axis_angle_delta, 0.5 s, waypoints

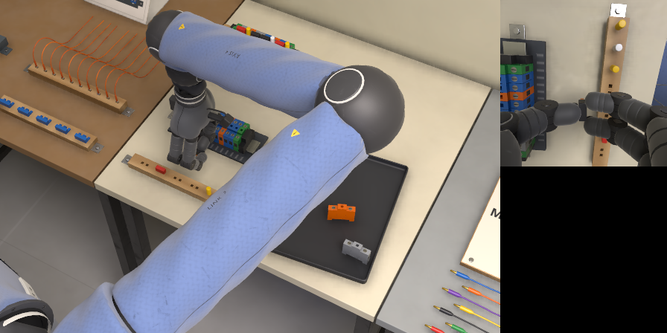R 619 102 896, 1 -1 -100, -95 -30 -1, 3, tips 0 -15 158, 15 11 160, -15 11 160. Base. Camera 27 -706 2181, 40 44 -80, 72 -69 -2

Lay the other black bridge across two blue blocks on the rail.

position: 8.8 4.5 1.5; rotation: 0.27 -0.72 0.63 1.7; gripper: 0.0; thumb: 0.0 0.4 -0.2; index: 0.0 -0.4 -0.2; middle: 0.0 -0.4 -0.2
